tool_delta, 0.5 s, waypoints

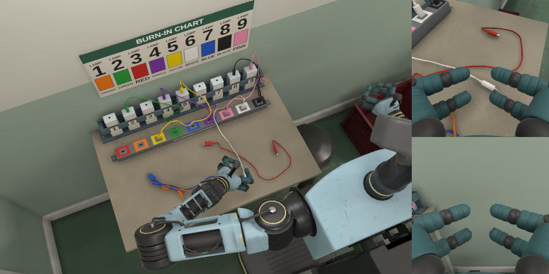R 570 1147 717, -37 8 92, 93 0 38, 21, tips 19 -19 109, 19 19 109, -19 19 109, -19 -19 109. L 113 1252 443, 54 58 60, 73 3 -68, 23, tips 19 19 109, 19 -20 109, -19 -20 109, -19 20 109. Base. Camera 2125, -1 91 41, 100 1 0

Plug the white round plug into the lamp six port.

R500500500500500500500i500500500m500500500r500500500 L487524492525463472500t500500500i500500500m500499500r500501500
